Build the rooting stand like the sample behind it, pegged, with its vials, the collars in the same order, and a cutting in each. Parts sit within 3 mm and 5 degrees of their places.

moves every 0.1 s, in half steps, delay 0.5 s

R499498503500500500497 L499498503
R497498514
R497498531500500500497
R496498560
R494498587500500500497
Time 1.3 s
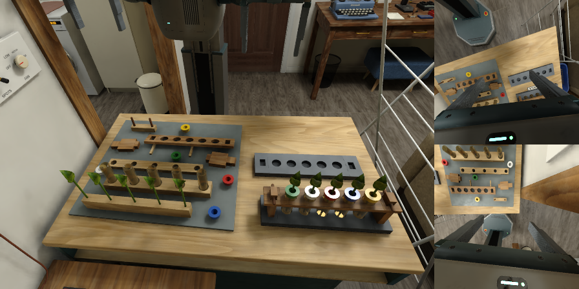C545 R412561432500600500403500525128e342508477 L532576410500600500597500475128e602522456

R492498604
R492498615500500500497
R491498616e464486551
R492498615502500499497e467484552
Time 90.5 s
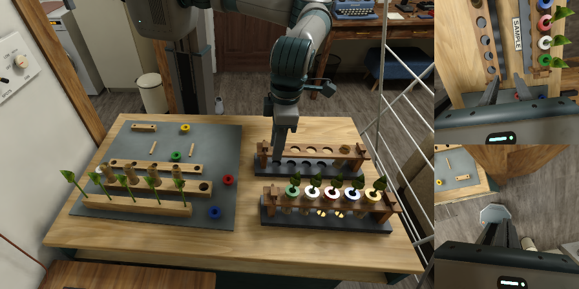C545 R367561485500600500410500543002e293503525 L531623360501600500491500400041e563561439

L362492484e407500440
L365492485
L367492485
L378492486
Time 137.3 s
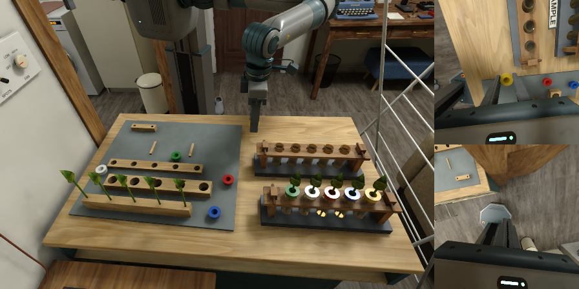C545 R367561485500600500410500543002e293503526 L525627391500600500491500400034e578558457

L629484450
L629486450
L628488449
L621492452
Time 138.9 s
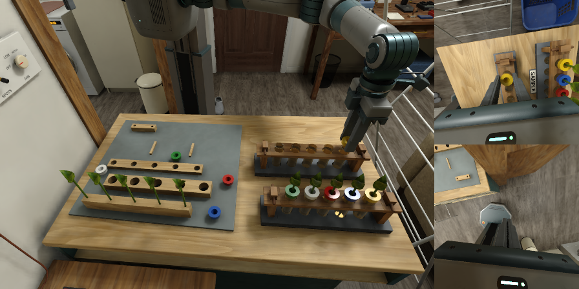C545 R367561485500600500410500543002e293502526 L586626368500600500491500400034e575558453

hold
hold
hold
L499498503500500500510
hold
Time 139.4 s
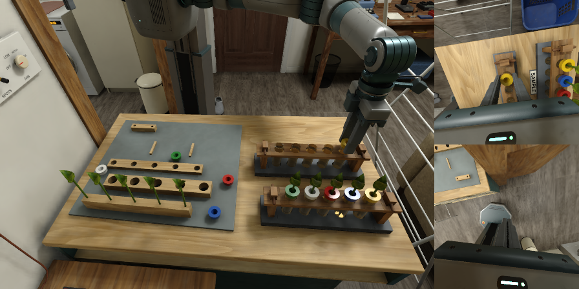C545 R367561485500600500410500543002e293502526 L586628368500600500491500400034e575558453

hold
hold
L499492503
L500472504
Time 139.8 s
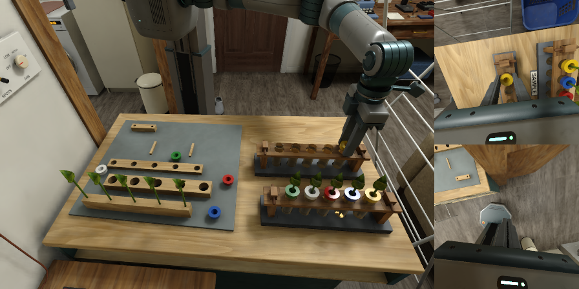C545 R367561485500600500410500543002e293502526 L586630368500600500491500400034e574559453

L499448503
L495424504
L486412503
L455424501
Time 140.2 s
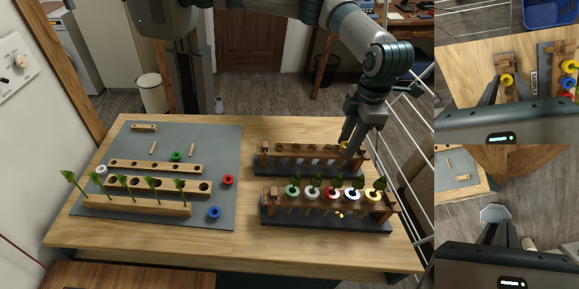C545 R367561485500600500410500543002e293502526 L586630368500600500491500400044e574559452

L418450499500500500503
L386484496
L369506497
L362520495
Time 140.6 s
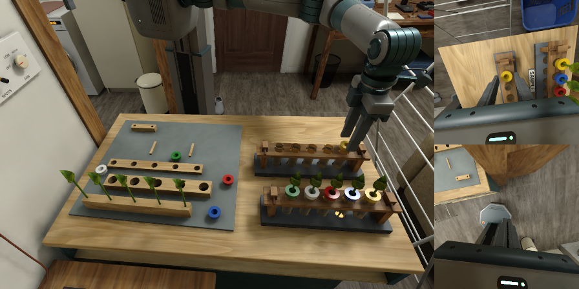C545 R367561485500600500410500543002e293502526 L585622368500600500491500400044e574558453

Re502500499 L358524495e477506470
L359526492e471508460
L359524488e464506452
L363524475
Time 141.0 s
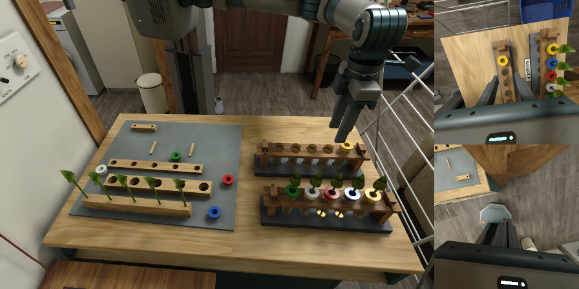C545 R367561485500600500410500543002e293502526 L572615367501600500491500400047e574557452

L367526463
L373526447
L380526436
L384526426
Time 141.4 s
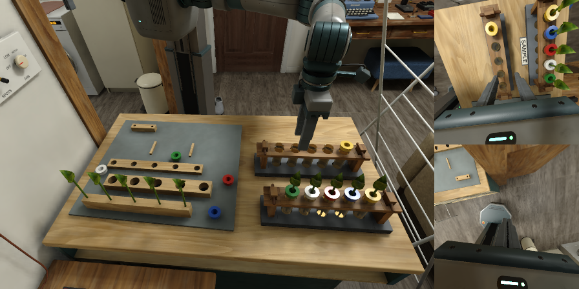C545 R367561485500600500410500543002e293502526 L548619365501600500491500400047e571558448

L389526417
L392526414e378512416
L393524411
L394524413
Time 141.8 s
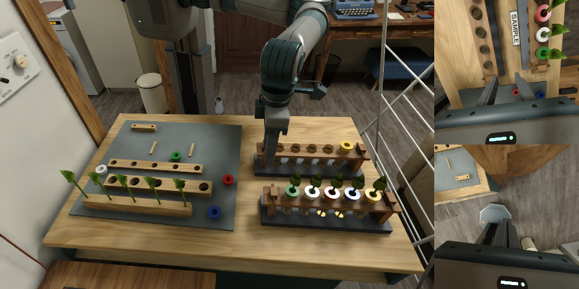C545 R367561485500600500410500543002e293502526 L524624356500600500491500400047e559561434

L400526417
L426538439
L455542462
L483534485
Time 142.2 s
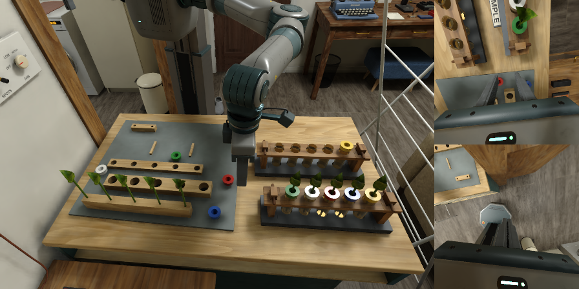C545 R367561485500600500410500543002e293502526 L508629344500600501491501400047e545563423

L494516496
hold
hold
hold
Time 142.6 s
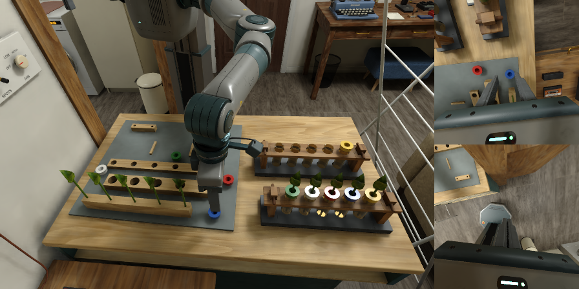C545 R367561485500600500410500543002e293502526 L492635330500600501491501400047e521565412

hold
hold
hold
hold
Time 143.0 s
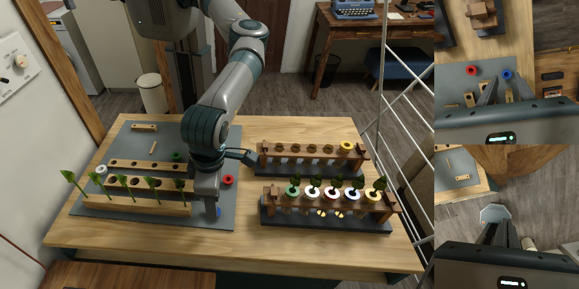C545 R367560485500600500410500543002e293502526 L491638329500600500491500400047e517567410

L500494504
hold
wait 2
L500512504
L500526504
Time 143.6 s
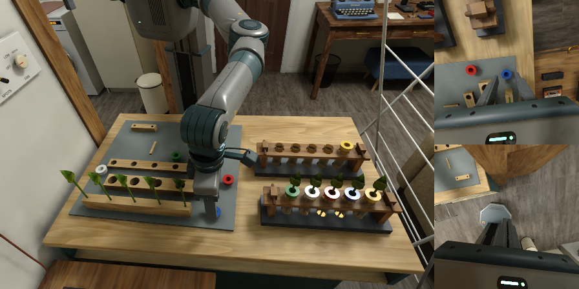C545 R367561485500600500410500543002e293502526 L491638329500600500491500400047e517567410

L500542504
L499548503
L499544503
L500538504
L500522504
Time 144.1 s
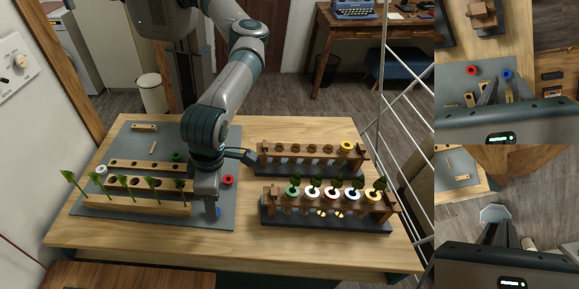C545 R367561485500600500410500543002e293502526 L491638329500600500491500400047e517567410

hold
hold
hold
L499496503500500500497
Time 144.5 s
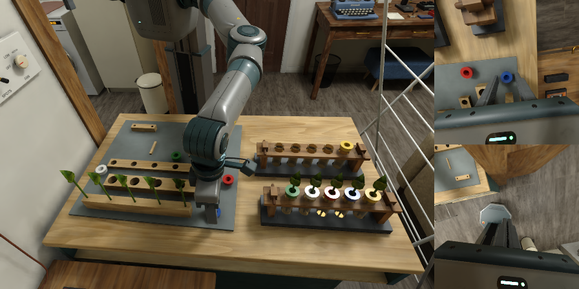C545 R367561485500600500410500543002e293502526 L491646329500600500491500400047e516571411

hold
L499496503500500500497
hold
L500496504500500500497
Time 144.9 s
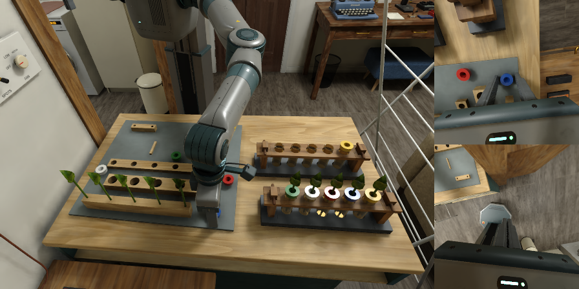C545 R367561485500600500410500543002e293502526 L491649329500600500491500400047e515573411

hold
L500498504500500500497
hold
L499498503499500498497
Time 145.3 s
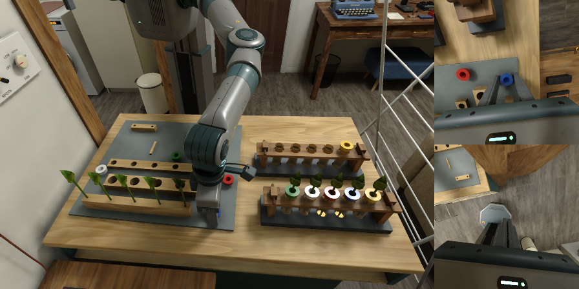C545 R367561485500600500410500543002e293502526 L491649329500600500491500400041e515573411

hold
L499496503500500500497
hold
L500486504
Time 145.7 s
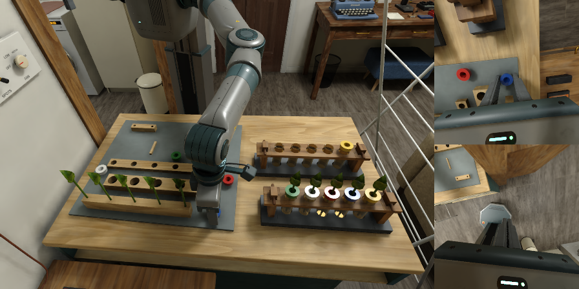C545 R367561485500600500410500543002e293502526 L491649329500600500491500400035e515573411

L498466505e497482497
L510444509e517470504
L529428519e541460511
L558424533e568466518
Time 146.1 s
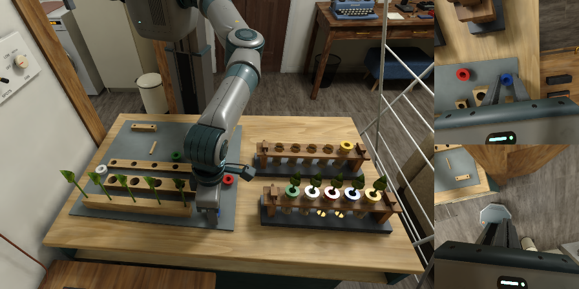C545 R367561485500600500410500543002e293502526 L491649329500600500491500400033e515573410

L584430544e591470534
L603436551500500500500
L609442556
L609440556
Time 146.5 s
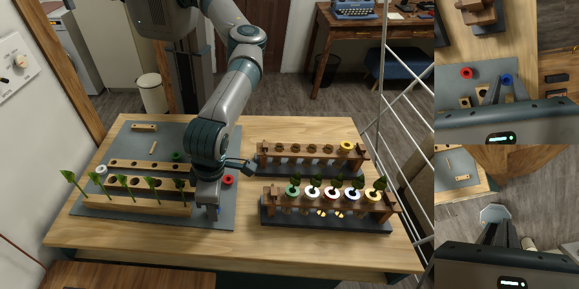C545 R367561485500600500410500543002e293502526 L492644329500600500491500400033e516570411

L609442556
L609442556
L609442557
L609442557
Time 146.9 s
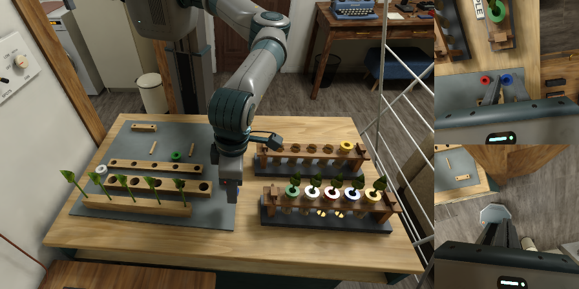C545 R367561485500600500410500543002e293502526 L506633336500600500491500400033e531565416

L609442557
L609442556
L609442556
L609442556
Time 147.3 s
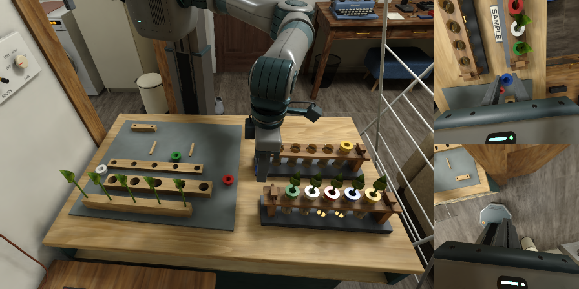C545 R367561485500600500410500543002e293502526 L524624345500600500491500400033e548561425

L609442557
L609454556
L606472554
L595506548
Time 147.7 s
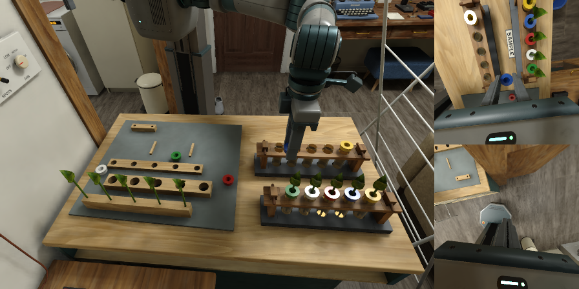C545 R367560485500600500410500543002e293502526 L543614354500600500491500400033e560558436

L573542537
L546572524
L523586514
L507584508
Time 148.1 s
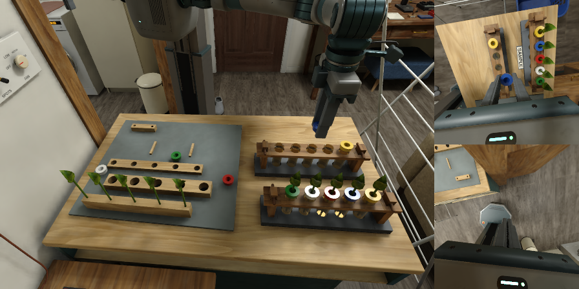C545 R367561485500600500410500543002e293502526 L561606363500600500491500400033e569556445

L500572504
L500552504
L500528504
hold
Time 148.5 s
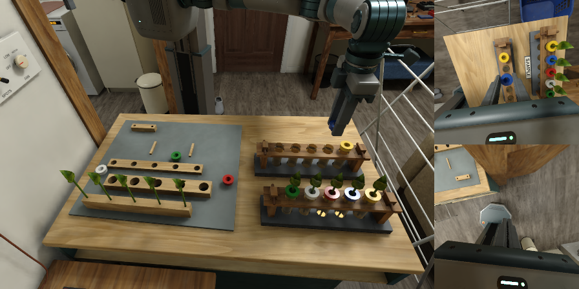C545 R367560485500600500410500543002e293502526 L573613369500600500491500400033e575556453

hold
hold
L498496501499500503500
L500498500500500504500
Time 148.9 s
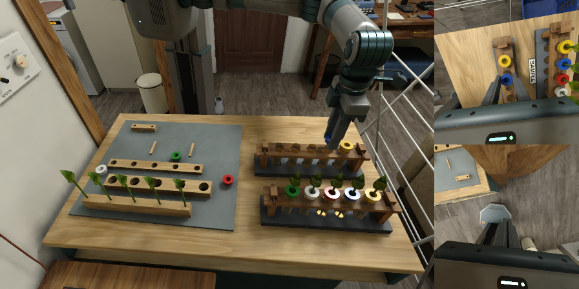C545 R367561485500600500410500543002e293502526 L574625369500600500491500400033e576558454

L500500500500500506500
L501502502500500506500
L499506503500500506500
L499512503
L499516503
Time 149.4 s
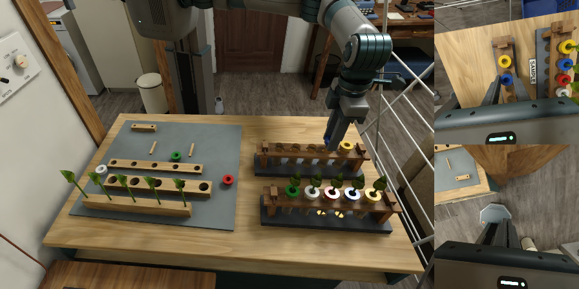C545 R367561485500600500410500543002e293502526 L574626369500600500491500400033e576558455

L499516503
L499510503
hold
hold
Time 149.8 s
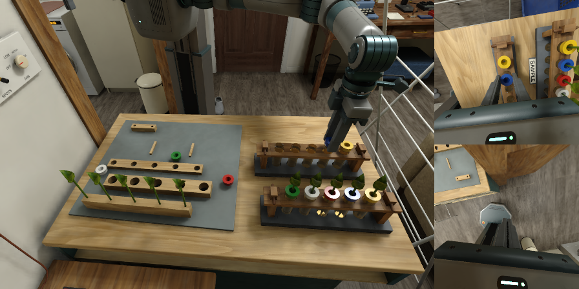C545 R367561485500600500410500543002e293502526 L574627369496600500491500400033e576558454

hold
L499498503500500500511
hold
hold
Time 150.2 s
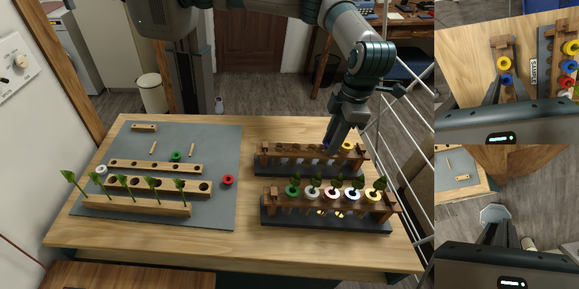C545 R367561485500600500410500543002e293502526 L574630369495600500491500400033e575559454

hold
L500484504
L500464504
L499440503
L492422501
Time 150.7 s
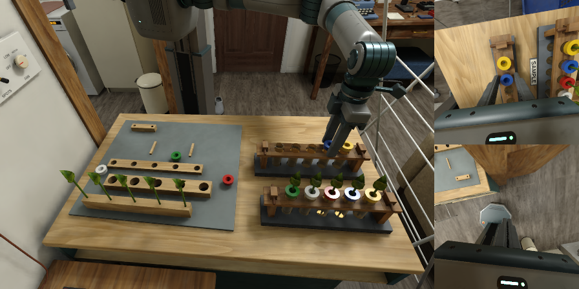C545 R367561485500600500410500543002e293502526 L574630369495600500491500400044e575559454

L466428496
L429454490499500498500
Re500502496 L396484483499500498503e479496470
L378506480
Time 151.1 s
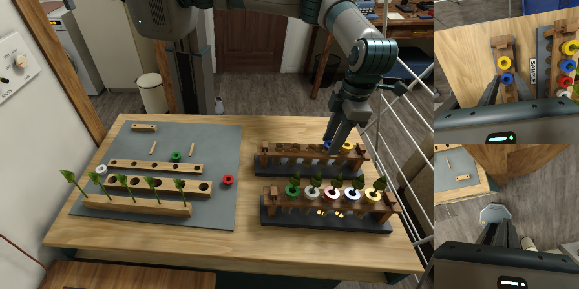C545 R367561485500600500410500543002e293502526 L574627369495600500491500400044e575558454

L373514480499500498500
L370516481501500497500
L372518482
L370518481499500498500
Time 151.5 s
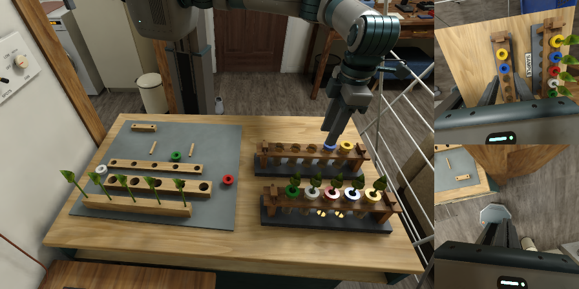C545 R367560485500600500410500543002e293502526 L567617368496600500491500400044e575557453

L371518481
L370518481499502498500
L371518481e439508440
L371518481499500498500
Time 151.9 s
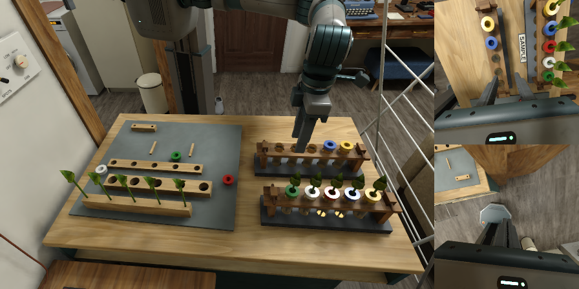C545 R367561485500600500410500543002e293502526 L546620364498600500491500400047e570557447

L380530481499500498500
L393550487
L421566491
L453566495500500500500
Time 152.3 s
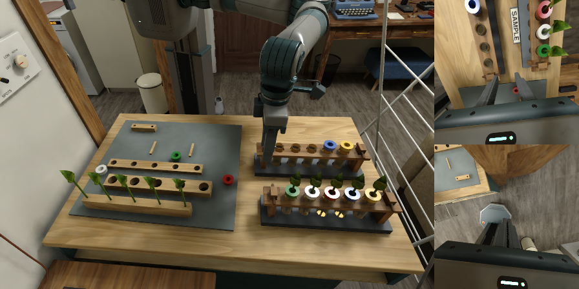C545 R367561485500600500410500543002e293502526 L525623360499600500491500400047e563560438

L480550499
L494526502
hold
hold
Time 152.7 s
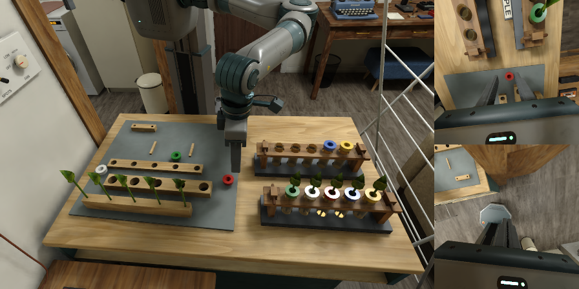C545 R367561485500600500410500543002e293502526 L505630356500600500491500400047e552562429

hold
hold
L499512503
L499526503
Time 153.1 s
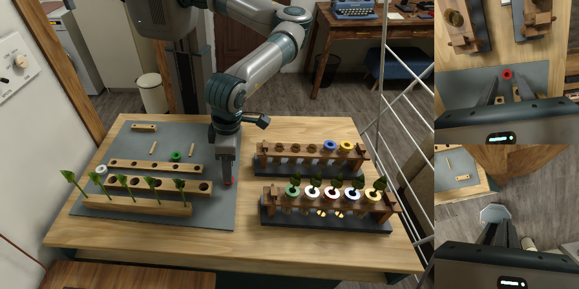C545 R367561485500600500410500543002e293502526 L501638355500600500491500400047e549565426

L499542503
L496546501
L497544503
L497536503
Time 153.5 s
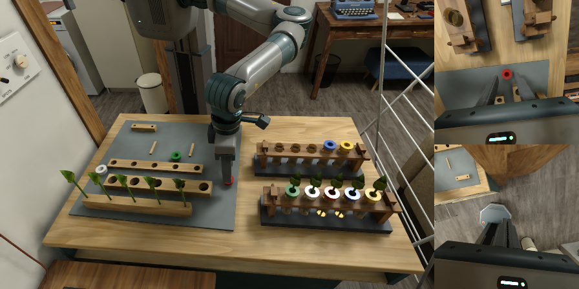C545 R367561485500600500410500543002e293502526 L501638355500600500491500400047e549565426

L499522503e491504493
L499510503
hold
hold
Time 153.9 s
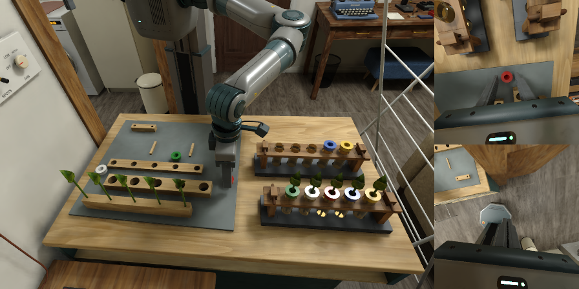C545 R367561485500600500410500543002e293502526 L501645355500600500491500400047e548568426

hold
L501496502499500498497
hold
L499496503500500500497
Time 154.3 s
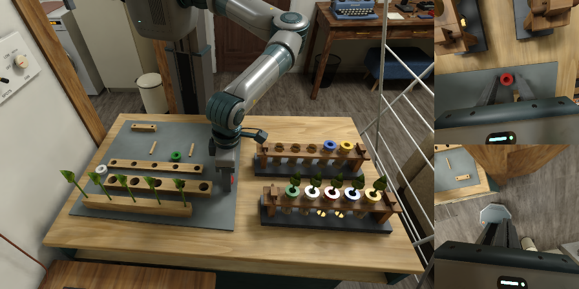C545 R367561485500600500410500543002e293502526 L501650355500600500491500400047e547569426

hold
L499498503500500500497
hold
L499498503500500500497
hold
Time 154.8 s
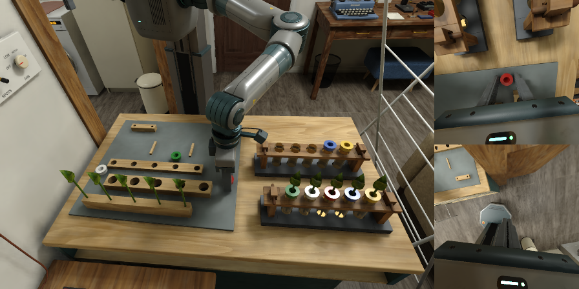C545 R367561485500600500410500543002e293502526 L501650355501600500491500400044e547569426

L500496504500500500497
hold
L499496503500500500497
hold
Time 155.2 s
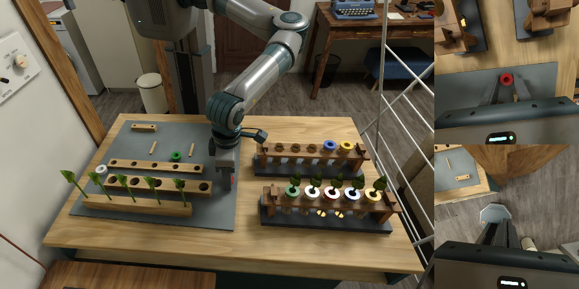C545 R367561485500600500410500543002e293502526 L501650355500600500491500400038e547569426

L499494503
L499478503
L501456502
L499436503
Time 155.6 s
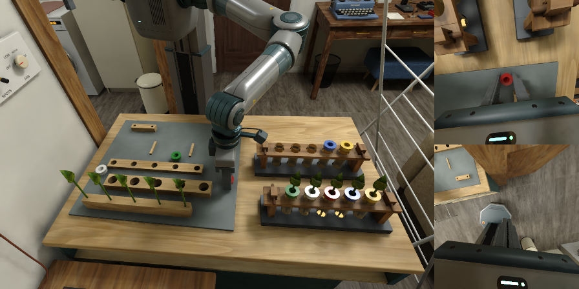C545 R367561485500600500410500543002e293502526 L501650356500600500491500400033e547569426

L499422503
L499412503
L504406505
L527410508
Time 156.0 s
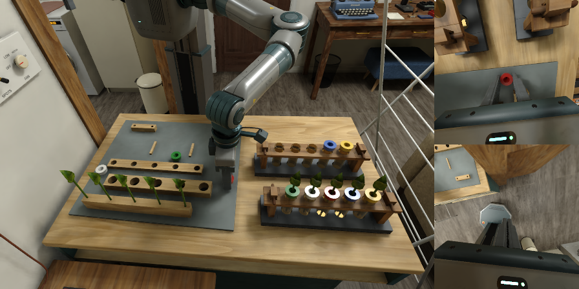C545 R367561485500600500410500543002e293502526 L501648355500600501491501400033e547569426

L556422516
L590448524
L611470529
L623486532
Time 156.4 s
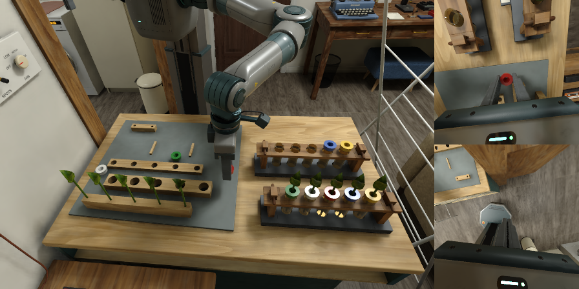C545 R367561485500600500410500543002e293502526 L501635355500600500491500400033e548565426

L625492532
L625492532499500498500
L625490532
L625490532
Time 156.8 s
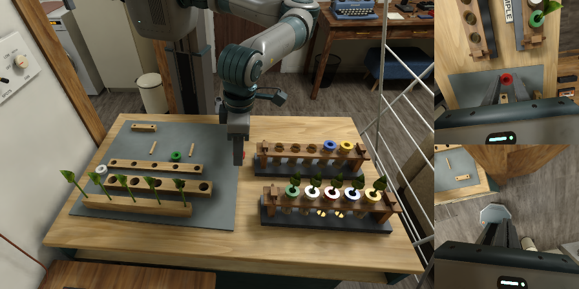C545 R367561485500600500410500543002e293502526 L511624358500600500491500400033e553561430

L625490532
L623494532
L616500531
L585514524
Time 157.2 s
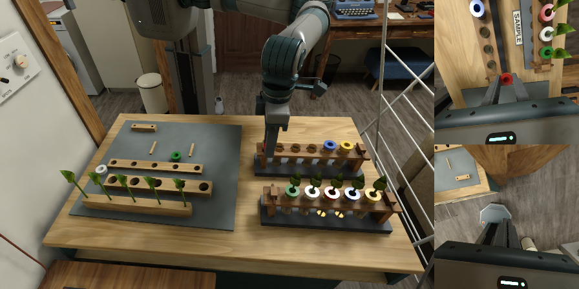C545 R367561485500600500410500543002e293502526 L532623363500600500491500400033e564560440

L552526516
L523524508
hold
hold
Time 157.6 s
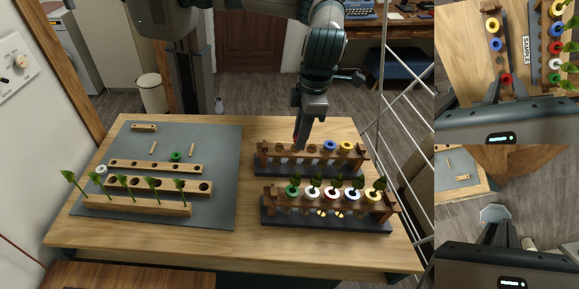C545 R367561485500600500410500543002e293502526 L553622368500600500491500400033e572558450

hold
hold
L499498503499500503500
L498500501500500504500
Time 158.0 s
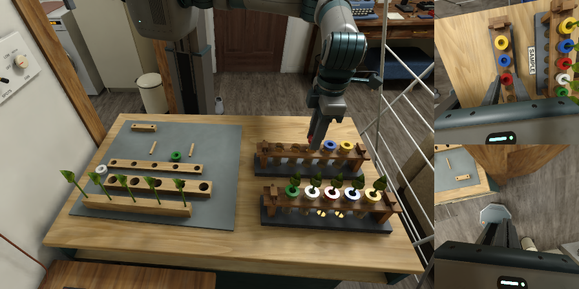C545 R367561485500600500410500543002e293502526 L562626370500600500491500400033e576558454

L498502501499500507500
L499504503500500506500
L499510503500500506500
L500514504
L499516503
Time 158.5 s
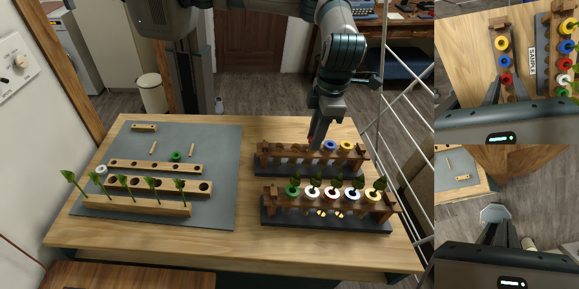C545 R367561485500600500410500543002e293502526 L562626370500600500491500400033e576558454

L497514503
L497508503
hold
L499498503
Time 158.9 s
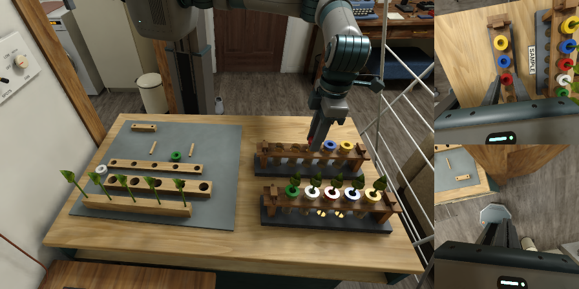C545 R367561485500600500410500543002e293502526 L562627370497600500491500400033e576558455

hold
hold
L499498503500500500511
hold
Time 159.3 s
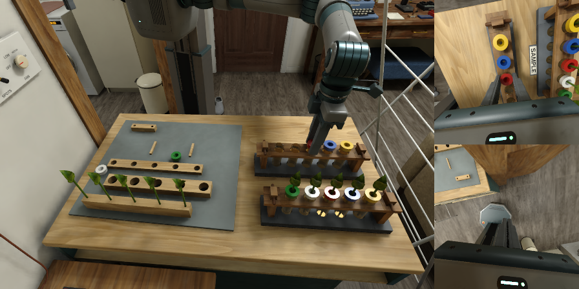C545 R367561485500600500410500543002e293502526 L562630370496600500491500400033e576558455

hold
hold
L499494503
L501476502
L501454502
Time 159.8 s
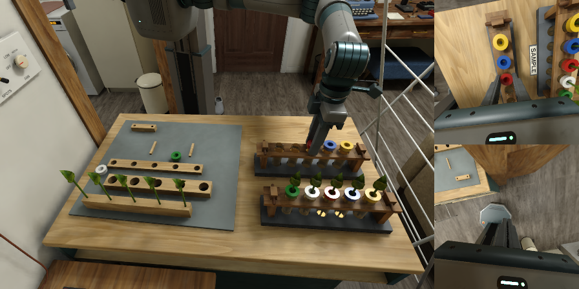C545 R367561485500600500410500543002e293502526 L562630370496600500491500400041e576559455

L493430503
L480418504498498501500
L443436503499496503500
L406468503500494504503
L374498503500492506500e483500474
